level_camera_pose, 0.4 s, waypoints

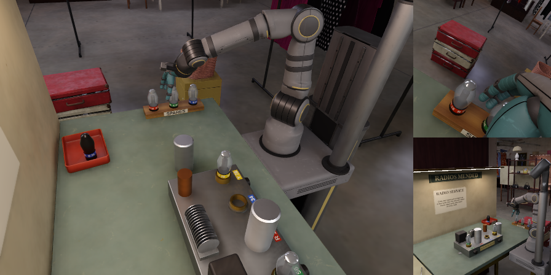R -124 479 851, -31 94 -10, -32 0 95, 68, tips 13 -1 105, 18 79 105, 3 80 105. Base. Camera 618, 3 62 78, 100 -4 0
R469620463469594490468500595068t500500500i500500500m500500500 B500500500

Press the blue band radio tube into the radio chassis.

R499621491468595501502500600068t500499500i500501500
